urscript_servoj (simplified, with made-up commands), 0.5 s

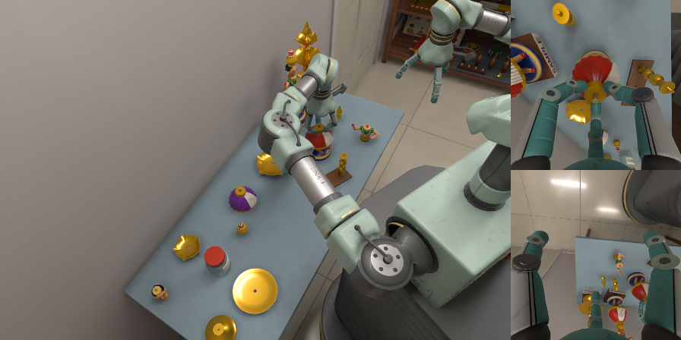R joints 95 65 -75 109 -133 137 84, 429 -368 234, 0 0 -100, 0 100 0, 142, tips 0 -82 147, 71 41 147, -71 41 147. L joints 98 1 -102 68 -108 98 -114, 549 -49 134, 0 -1 -100, -86 -51 0, 28, tips 0 21 147, 20 -11 146, -19 -11 146. Torso joints 307. Base. Camera -74 477 1048, 54 -23 -81, -53 -84 -11
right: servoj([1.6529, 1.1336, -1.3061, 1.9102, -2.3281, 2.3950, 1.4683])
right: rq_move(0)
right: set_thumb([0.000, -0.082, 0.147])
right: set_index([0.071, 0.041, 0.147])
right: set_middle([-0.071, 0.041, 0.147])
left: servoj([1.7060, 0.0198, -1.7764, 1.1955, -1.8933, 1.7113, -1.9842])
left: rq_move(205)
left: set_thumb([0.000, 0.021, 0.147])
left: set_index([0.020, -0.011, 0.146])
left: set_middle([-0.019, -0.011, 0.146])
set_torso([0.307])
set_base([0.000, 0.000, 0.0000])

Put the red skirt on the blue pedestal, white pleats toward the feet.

left: servoj([1.7011, 0.0203, -1.7782, 1.1976, -1.8964, 1.7061, -1.9800])
left: rq_move(232)
left: set_thumb([0.000, 0.004, 0.139])
left: set_index([-0.002, 0.002, 0.134])
left: set_middle([0.002, 0.001, 0.134])
